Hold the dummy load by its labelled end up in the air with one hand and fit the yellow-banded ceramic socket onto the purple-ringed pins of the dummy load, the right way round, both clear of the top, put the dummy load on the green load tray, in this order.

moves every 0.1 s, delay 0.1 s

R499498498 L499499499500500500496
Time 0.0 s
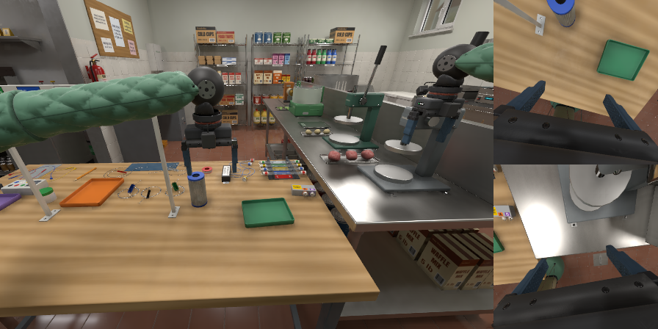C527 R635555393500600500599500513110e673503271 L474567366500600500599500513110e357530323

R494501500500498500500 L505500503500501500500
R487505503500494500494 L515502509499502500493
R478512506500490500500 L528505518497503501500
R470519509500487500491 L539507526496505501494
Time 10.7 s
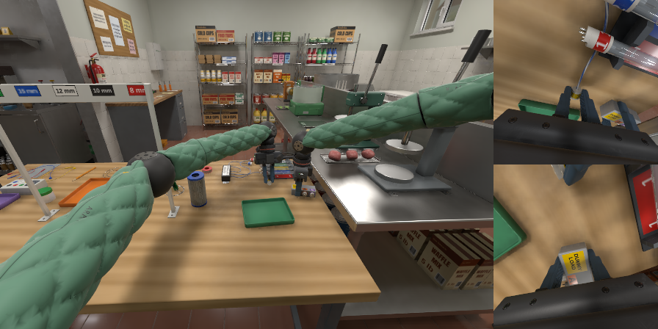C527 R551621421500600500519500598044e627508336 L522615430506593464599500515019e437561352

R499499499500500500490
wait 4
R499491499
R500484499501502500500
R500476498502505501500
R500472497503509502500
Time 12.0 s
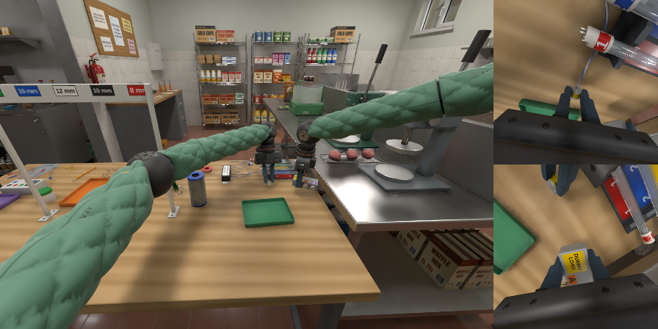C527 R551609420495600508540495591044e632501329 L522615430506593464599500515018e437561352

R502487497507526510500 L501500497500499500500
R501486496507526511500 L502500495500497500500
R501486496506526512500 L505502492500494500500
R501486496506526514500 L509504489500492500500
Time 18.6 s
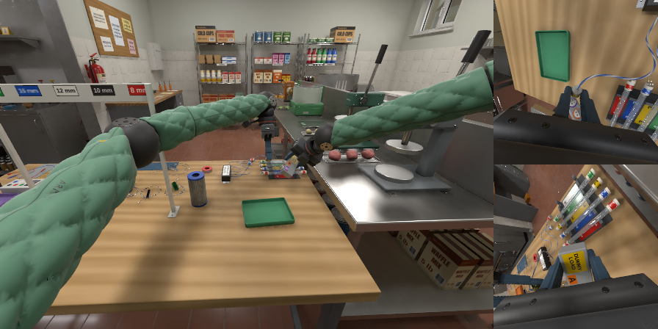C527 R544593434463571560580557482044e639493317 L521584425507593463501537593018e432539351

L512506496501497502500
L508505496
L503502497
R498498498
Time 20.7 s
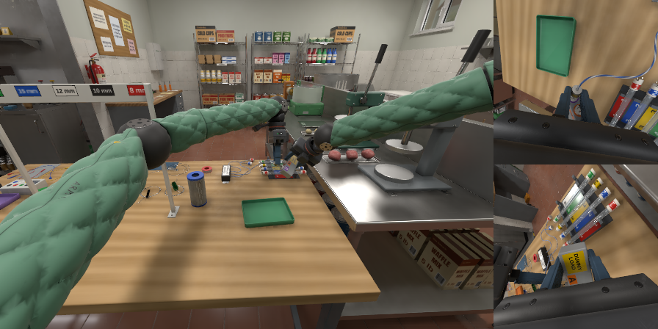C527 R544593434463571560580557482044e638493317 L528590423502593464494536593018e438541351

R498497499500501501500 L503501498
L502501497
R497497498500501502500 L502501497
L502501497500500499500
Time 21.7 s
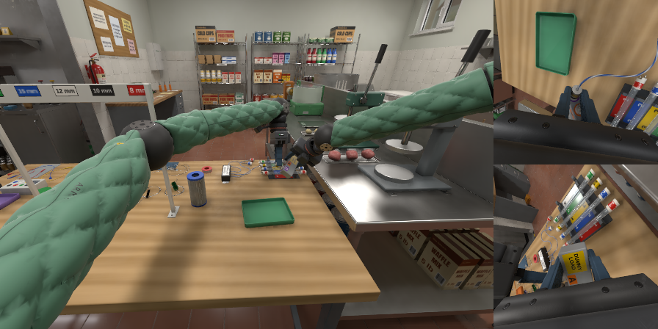C527 R544593434464571561580557481044e639493317 L529591423502593464494536593018e439541351

L505503497498498499500
L504503497
L504503496500499498500
L505503496501499497500
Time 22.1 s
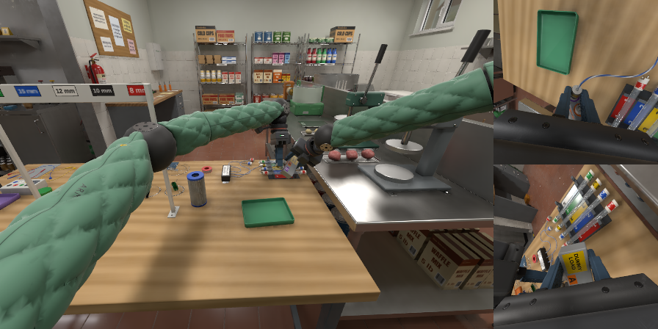C527 R544593434464571560580557481044e638493317 L530592423502593462493538592018e440542351

L505503495502500497500
L505503496502500497500
L505503496
L504503496500499498500
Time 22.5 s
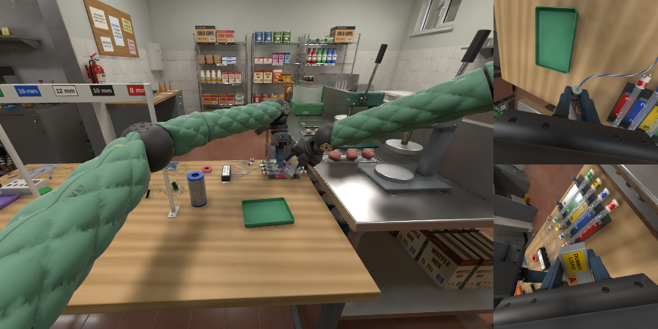C527 R544593434464571560581556482044e639493317 L531592423505593464494536593018e439543351

L505503496499498498500
R495495499 L505503496499498498500
L505503496
hold
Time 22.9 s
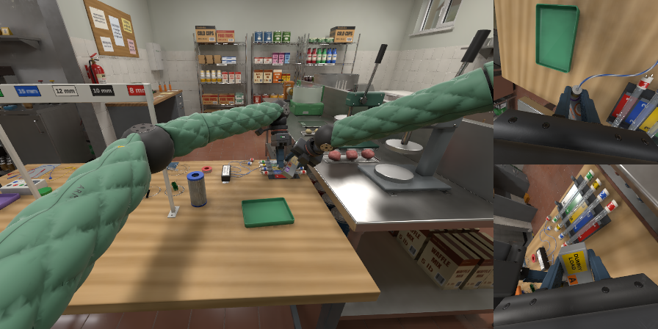C527 R544594434464571560581556482044e638493317 L531593423505593463493537593018e439543351

L505503497501500498500
hold
L505503496
hold
hold
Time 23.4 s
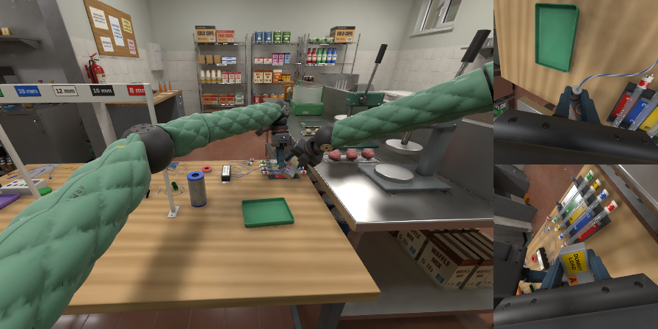C527 R545594434464571560581556482044e638493317 L532593423505593464493536593018e439543351

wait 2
L503501497
L500498498500500499500
L497496499500501500500
L495494500500501501500
L493493501
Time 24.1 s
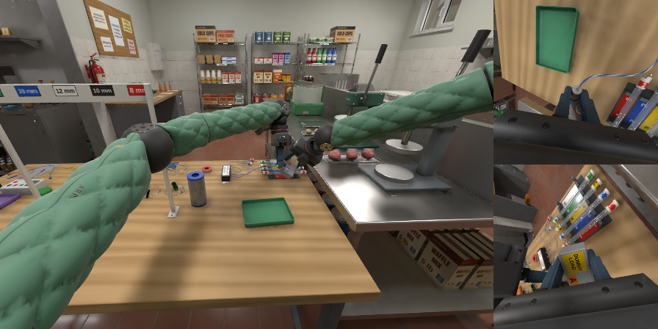C527 R544593434464571561580557481044e639493317 L531592423504593464494537593018e439543351

L493493501500500501500
L494494500
L497496499
hold
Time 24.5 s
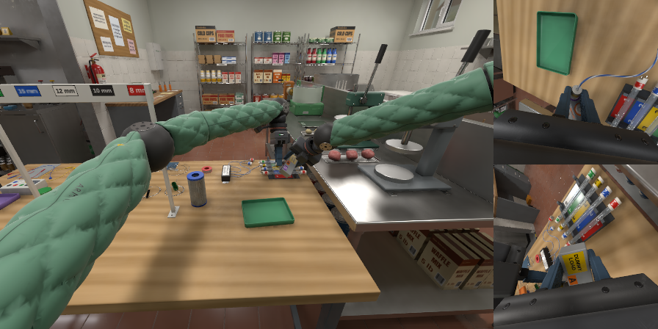C527 R543592434462570560578559480044e639493317 L529591423503593463494537593018e439542351

hold
L498497500
hold
L497497499500500500500
L497497499
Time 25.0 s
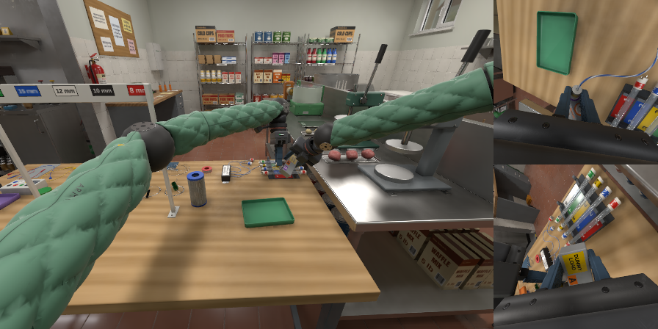C527 R543592434463570560578559480044e639493317 L529591423503593463494537593018e439542351

hold
L498498499
L499499499500499499500
L500499498500499499510
L499499498500499499507
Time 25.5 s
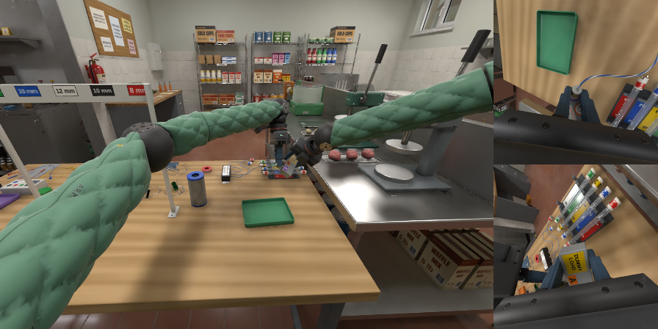C527 R543592434463570560579558480044e639493317 L530591423504593463494537593018e439543351

hold
hold
hold
hold
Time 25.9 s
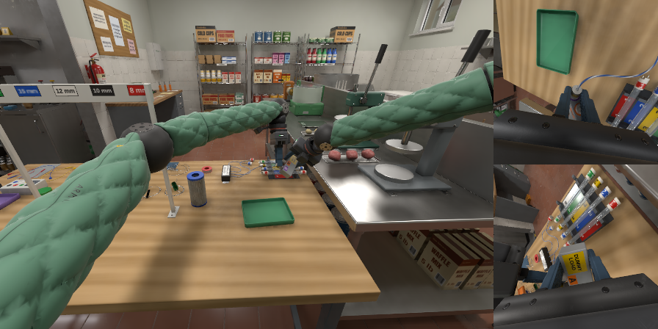C527 R543593434463571560579558481044e639493317 L530591423504593463494537593018e439543351

hold
hold
L499494500
L498488503
L496479506
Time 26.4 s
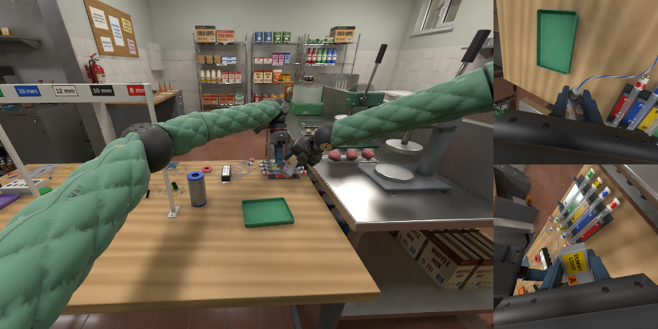C527 R543593434463570561579558480044e639493317 L530590423504593463493537593025e440542351

R498499497499501500500 L494470510
R496500492496502500500e496506509 L487466512500500500512
R494502486493504500500e501512509 L478467512
R490506477488508500500e498510510 L476475510500500500515
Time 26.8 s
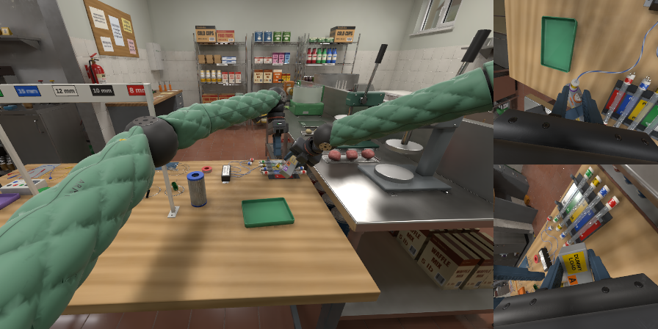C527 R542593432464573559578557476044e639495317 L526578428504593463493537592031e442537350

R485510466482512500500e488500511 L482484506
R481511458479515499500e481494513 L490491502
R481512455477517498500e484504517
R481513454477519497500e485509520
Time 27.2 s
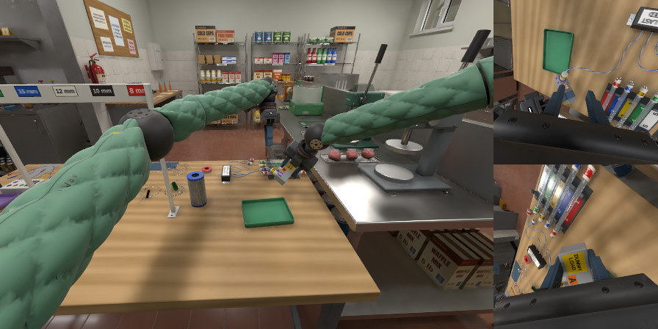C527 R538597420473584546573549453044e636492318 L519573431505593463493537592040e441535350

R482515454477520496500e485514523
R481517454477520494500e477510526
R481520454478521493500e474513528
R483519460481519493500e478517527
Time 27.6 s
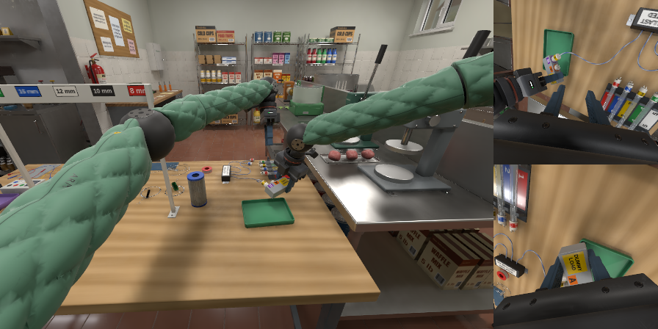C527 R529606399490598518554520418044e627494327 L520573432504593463493537592040e442535350

R488515469486515494500e481515523
R493508480491510496500
R496503490
hold
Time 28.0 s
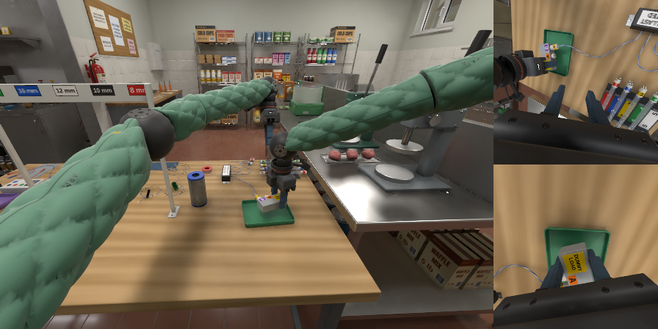C527 R525612388500600501538501407044e622496332 L520572431504593463493537592040e442535349

hold
R499497499500500500500
R499500499
R500505500
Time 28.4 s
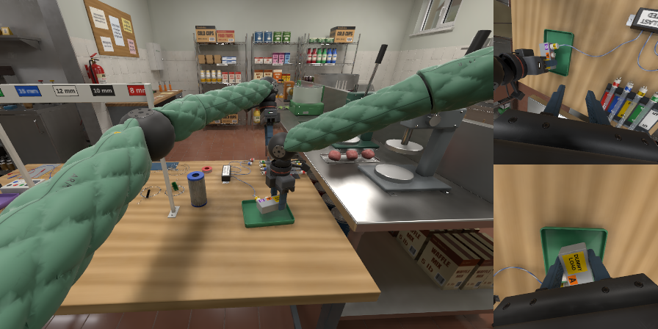C527 R525612388500600500537500407044e622496332 L520572431504593463493537593040e442535350

R500511501
R500516501
R500516500
R500512499
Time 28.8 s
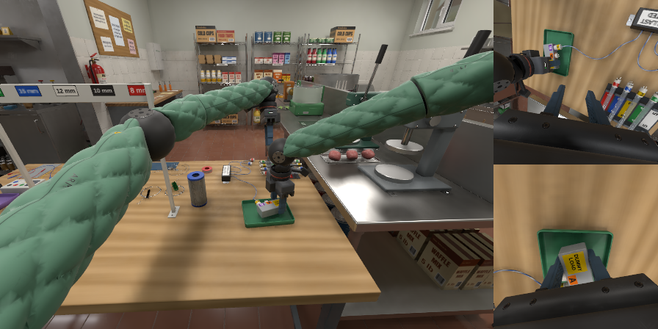C527 R525619388500600500537500407044e620498334 L520573431504593463493537592040e442535349

R499506499500500500514
L498498498
hold
hold
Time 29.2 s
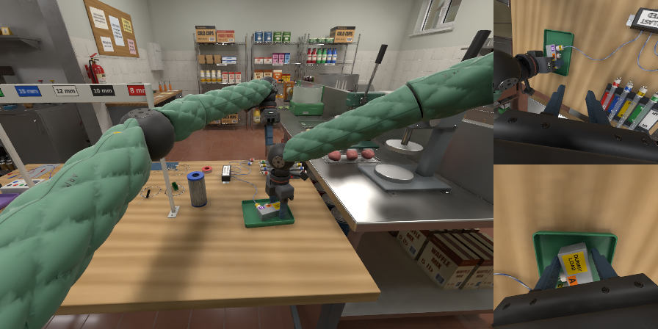C527 R525620389500600500537500407058e620499335 L520572432504593463493537593040e442535350

hold
R500498499
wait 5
R499498500
hold
